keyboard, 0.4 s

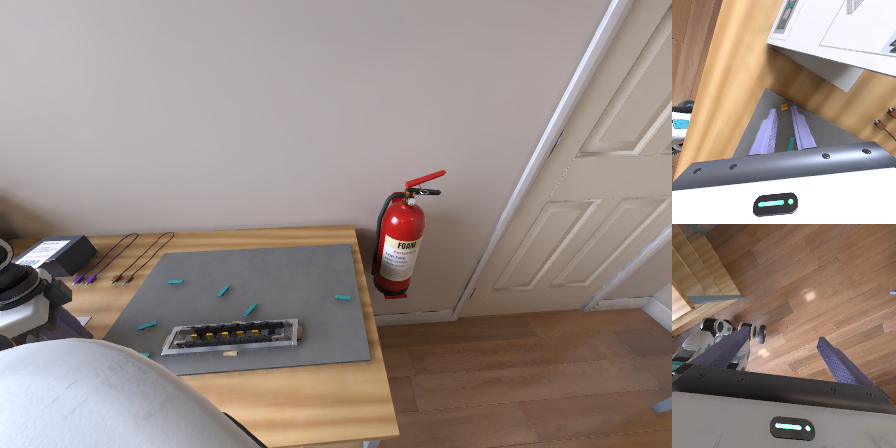R 463 266 -53, 0 100 0, 85 0 -52, 128. L -528 499 245, 0 100 0, -66 0 75, 26. Base. Head 31 37. Camera 560, 0 60 80, 100 0 0

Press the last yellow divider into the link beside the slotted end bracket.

L> a1 f13 q4
